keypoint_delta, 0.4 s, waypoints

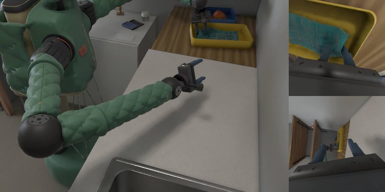R 253 668 925, 69 9 72, 24 91 -34, 70. L 365 775 1494, 23 95 20, -97 21 15, 38. Base. Camera 840, 1 66 75, 100 -2 0

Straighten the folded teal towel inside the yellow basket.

R500499501 L471468536549498510575451492 B500500500
